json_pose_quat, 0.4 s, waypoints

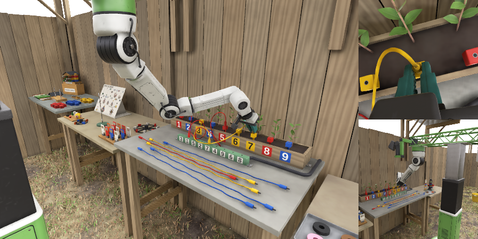R 950 -234 133, 63 -6 -78, -8 -100 0, 12. Base. Camera -93 -712 538, 68 67 -30, 70 -72 -2
{"arm": {"position": [0.950, -0.234, 0.133], "rotation": [0.016, 0.942, -0.039, 0.333], "gripper": 0.012}, "base": [0.000, 0.000, 0.000]}

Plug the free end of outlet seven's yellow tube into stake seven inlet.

{"arm": {"position": [0.948, -0.233, 0.111], "rotation": [0.015, 0.947, -0.038, 0.319], "gripper": 0.000}}
